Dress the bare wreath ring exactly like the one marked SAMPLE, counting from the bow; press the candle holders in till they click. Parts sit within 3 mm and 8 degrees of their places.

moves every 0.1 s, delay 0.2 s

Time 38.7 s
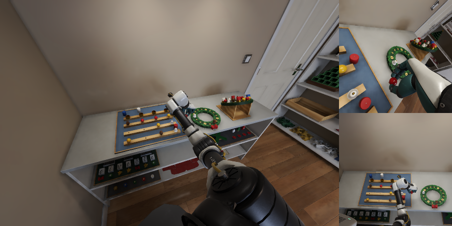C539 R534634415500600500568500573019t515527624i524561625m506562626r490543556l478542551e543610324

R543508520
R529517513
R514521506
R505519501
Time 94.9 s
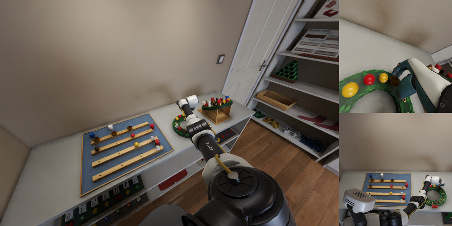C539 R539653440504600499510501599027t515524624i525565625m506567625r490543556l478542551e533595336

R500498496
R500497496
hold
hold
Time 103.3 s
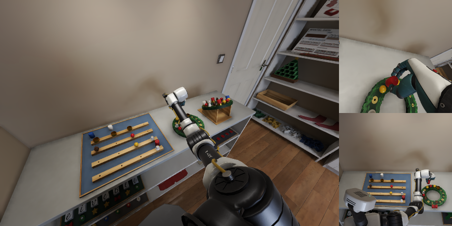C539 R518634430500600500510500599022t515527624i524564625m506564625r489543556l478542551e534605329

R543502515
R531509510
R517514505
R507514501
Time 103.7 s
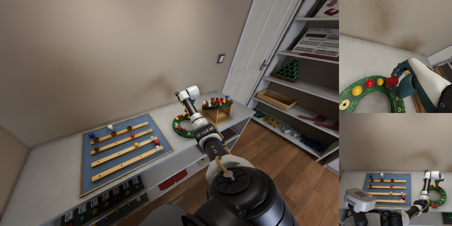C539 R537635437500600500510500599022t515527624i524564625m506564625r489543556l478542551e542598333

R501510499
R499506497
hold
R500499498
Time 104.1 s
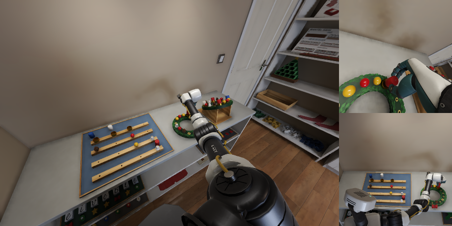C539 R540641438500600500510500599022t515527624i524564625m506564625r489543556l478542551e541597333

hold
hold
hold
Rt500515496r500501500
hold
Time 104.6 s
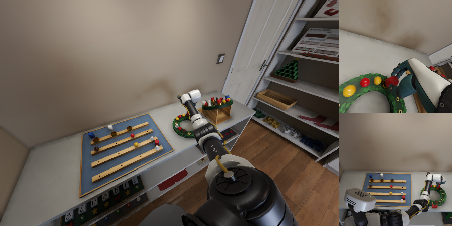C539 R540642438500600500510500599022t515527624i524564625m506564625r489543556l478542551e541597333

hold
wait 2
R500497497
hold
R500497497
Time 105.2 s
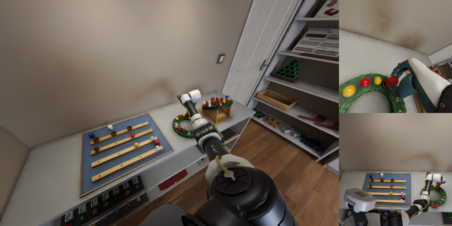C539 R540642438500600500510500599022t515527624i524564625m506564625r490543556l478542551e541597333

hold
hold
R500499498
R499501497501500498500
R498503497502500497500
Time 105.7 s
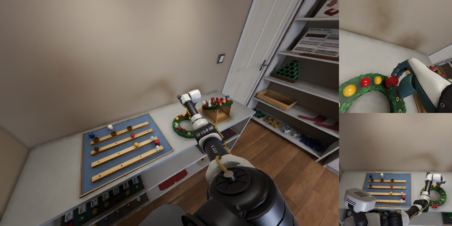C539 R540642438500600500510500599022t515527624i524564625m506564625r490543556l478542551e541598333

R498503497
R499502498
R500501498
R500501498
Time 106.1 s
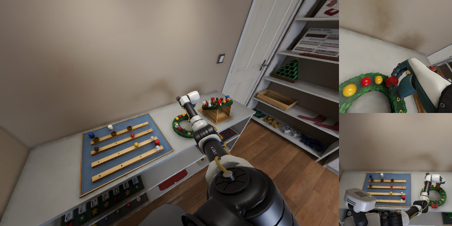C539 R539643438503600502510498599022t515527624i524564625m506564625r490543556l478542551e541599332

R500501498
R500501498
R500501498
R500503498
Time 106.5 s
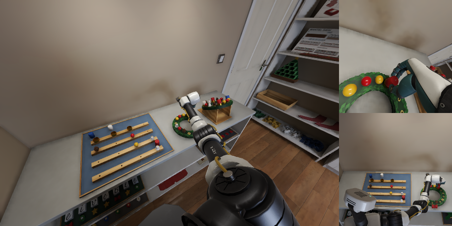C539 R539645438503600502510498599022t515527624i524564625m506564625r490543556l478542551e541599332

R500504497
R500503498
R500501498
hold
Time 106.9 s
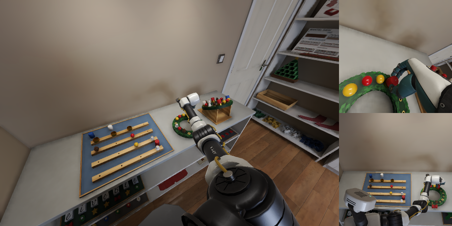C539 R539647438503600502510498599022t515527624i524564625m506564625r490543556l478542551e540599332

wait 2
R500498498t500512497i498494498m500493497
R500497498t500505499i499498499m500497499
Rt500499500i500501500m500501500
R500495498t500497500i501503500m500503500
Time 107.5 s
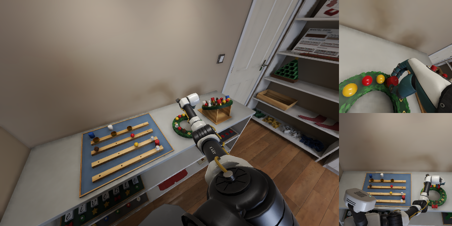C539 R539647438503600502510498599022t515527624i524564625m506564625r490543556l478542551e540599332

R500489498499500502500t500496500i501505500m500505500
R499482497499500503500t500484500i500518500m500518500r500500503l500499501
R491477494499499503500t500479500i500523500m500523500r500498506l501497503
R480477490499497501500t500484500m500517500r500499504l501498506
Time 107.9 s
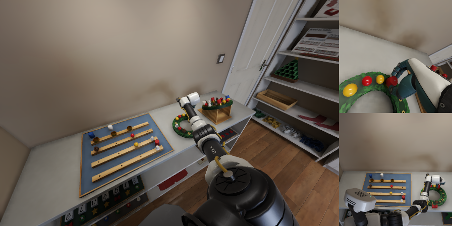C539 R539645438501600501510499599031t515523624i524568625m506569625r490543556l478542551e540599332

R464482484500494500500r500498505l501499504
R451490479500492500500r500499504l500500502
R444497476500490500500i499500500r500498503l500500502
R444497477500490500500r500500502
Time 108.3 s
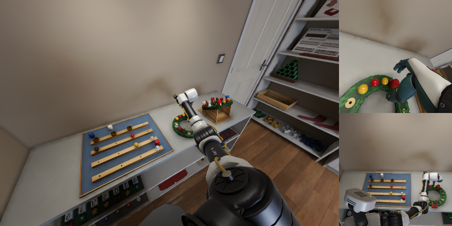C539 R529638434500600501505499600070t515504624i524590625m506589626r490541562l478540556e542601331

R443498476500490500500r500500502
R443498476499491500500l501500502
R443498476499491500500
R443497477500491500500
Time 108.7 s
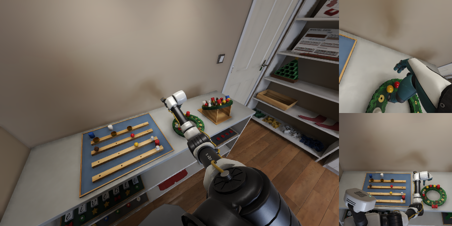C539 R507638425500600501492499600071t514504624i523589625m506589626r490540566l478540558e535608326

R443498476500490501500
R443498476500490501500
R444498477500491500500
R443498477500491500500
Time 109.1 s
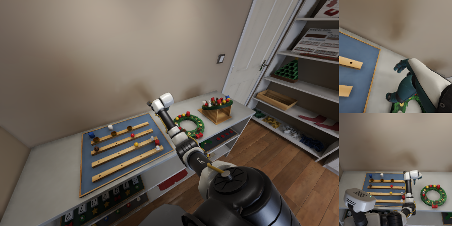C539 R484638416500600500479500598071t515504624i523589625m506589626r490540566l479539559e522613322

R443498477500491500500
R443499476500490500500
R443498476500490500500
R444498476500491500500
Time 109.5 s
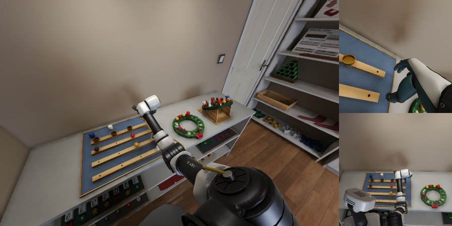C539 R462638407500600500467500594071t515504624i523589625m506589626r490540566l479539559e507614317

R444498477500491500500
R443498476500491500500
R443498476500490501500
R443498476500490501500
